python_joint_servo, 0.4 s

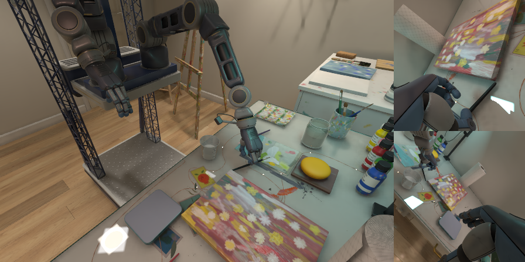R joints 20 9 -15 138 88 22 -115, 557 -287 246, 0 0 -100, 100 0 0, 81, tips 13 -10 103, 18 89 104, 3 90 105, -11 90 102. L joints -7 67 7 72 36 7 -55, 862 -35 34, 0 2 -100, -88 47 1, 14, tips 14 -21 90, 15 -58 91, 5 -37 63, -9 -34 56. Torso joints 548. Camera 1047 -514 519, -52 61 -60, 76 65 0
right.servo_j([0.346, 0.164, -0.254, 2.405, 1.540, 0.380, -2.011])
right.gripper.move(0.081)
right.move_thumb(0.013, -0.010, 0.103)
right.move_index(0.018, 0.089, 0.104)
right.move_middle(0.003, 0.090, 0.105)
right.move_ring(-0.011, 0.090, 0.102)
left.servo_j([-0.121, 1.168, 0.129, 1.262, 0.623, 0.130, -0.956])
left.gripper.move(0.014)
left.move_thumb(0.014, -0.021, 0.090)
left.move_index(0.015, -0.058, 0.091)
left.move_middle(0.005, -0.037, 0.063)
left.move_ring(-0.009, -0.034, 0.056)
torso.move(0.548)

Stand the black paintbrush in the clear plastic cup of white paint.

left.servo_j([-0.113, 1.207, 0.153, 1.224, 0.621, 0.125, -0.960])
left.gripper.move(0.013)
left.move_thumb(0.014, -0.022, 0.089)
left.move_ring(-0.008, -0.034, 0.055)
